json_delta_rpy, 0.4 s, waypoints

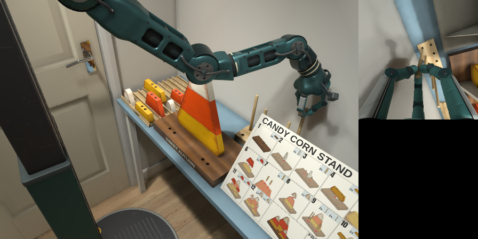R 651 -242 242, 13 -4 -99, -69 71 -12, 6, tips 0 -10 151, 10 6 151, -10 6 151. Base. Camera -55 -629 780, 39 67 -63, 86 -51 -2

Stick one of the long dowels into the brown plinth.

{"arm": {"position": {"x": -74.6, "y": 52.4, "z": 58.5}, "rotation": {"roll": 2.6, "pitch": 4.8, "yaw": 2.2}, "grip": 0.00, "thumb": {"thumb_x": 0.0, "thumb_y": 15.6, "thumb_z": -8.9}, "index": {"index_x": -20.1, "index_y": -11.0, "index_z": -13.1}, "middle": {"middle_x": 20.0, "middle_y": -11.0, "middle_z": -13.0}}, "base": {"forward": -0.1, "left": 0.0, "turn_left": 0.0}}
